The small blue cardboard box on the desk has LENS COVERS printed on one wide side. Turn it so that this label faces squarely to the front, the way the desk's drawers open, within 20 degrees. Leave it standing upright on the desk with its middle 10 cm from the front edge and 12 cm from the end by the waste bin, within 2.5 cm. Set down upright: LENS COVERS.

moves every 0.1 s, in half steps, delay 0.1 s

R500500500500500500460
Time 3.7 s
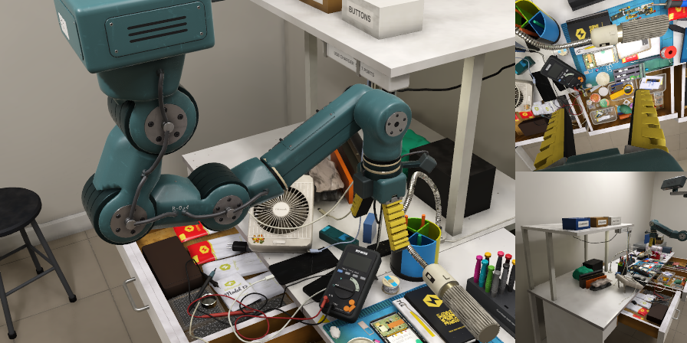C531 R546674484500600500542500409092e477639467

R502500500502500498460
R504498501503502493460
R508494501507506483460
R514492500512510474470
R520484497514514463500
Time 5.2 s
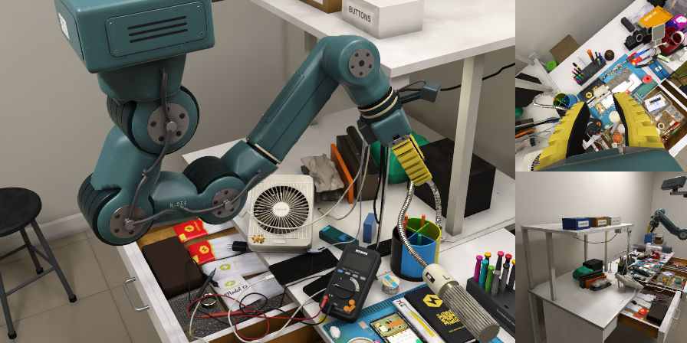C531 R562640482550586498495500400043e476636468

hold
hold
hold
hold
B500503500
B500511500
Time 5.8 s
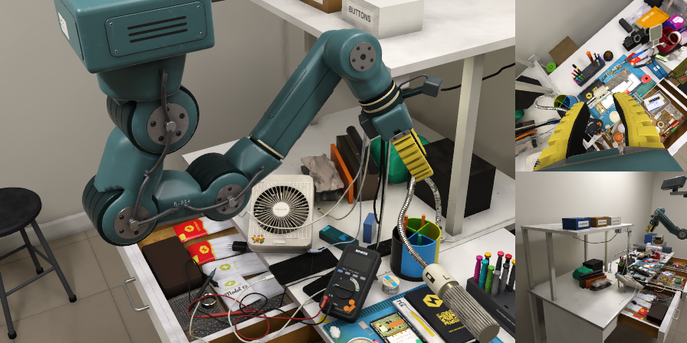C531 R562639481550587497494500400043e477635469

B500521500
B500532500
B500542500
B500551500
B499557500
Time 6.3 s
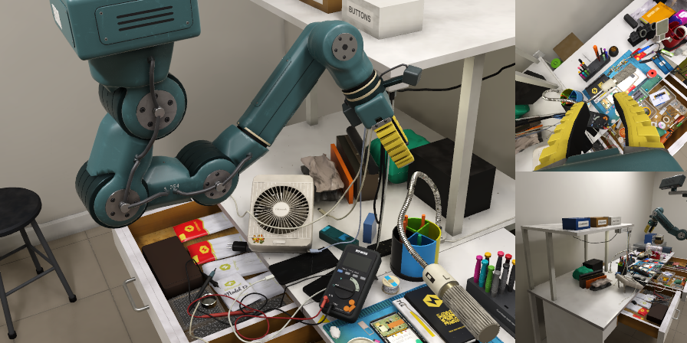C531 R556639495550587497494500400043e472635480

B499563499
B500567499
B500569500
B500568500
B500566500
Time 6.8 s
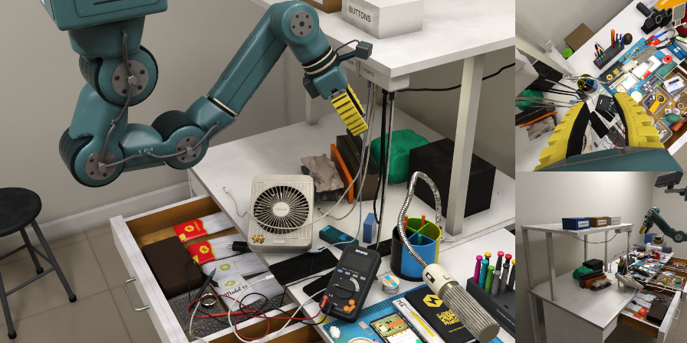C531 R541639527550587497494500400043e458635511

B499563500
B499559500
B500553500
B500544500
B500535499
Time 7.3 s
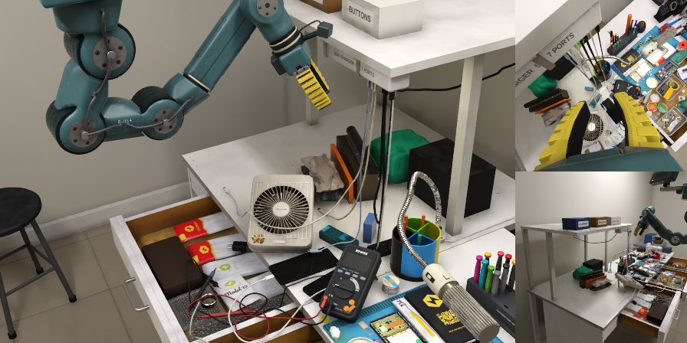C531 R529639553550587497494500400043e444635541

B500525499
B500515500
hold
hold
hold
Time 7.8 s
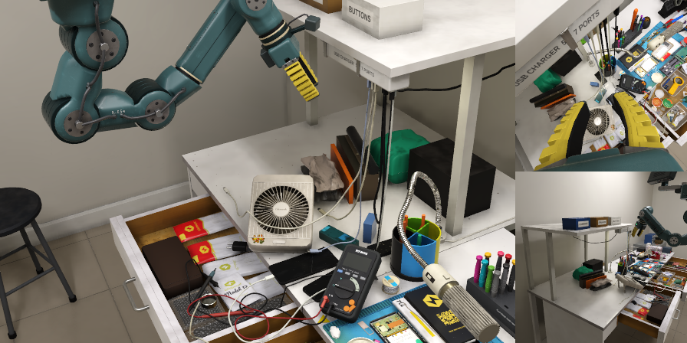C531 R524639564550587497494500400043e439635552

hold
hold
R500502500
R500506500e500506500
R500514500e500514500
R500522500e500524500
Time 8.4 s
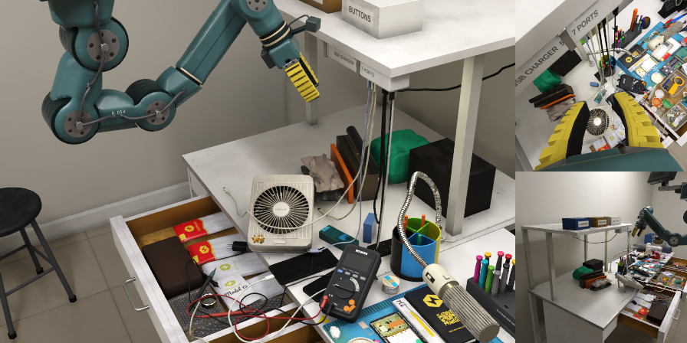C531 R524639564550587497494500400043e439636551

R500532500e500532500
R500540500e500538500
R500546500e498542498
R500548500e496546499
R500550500e498548498
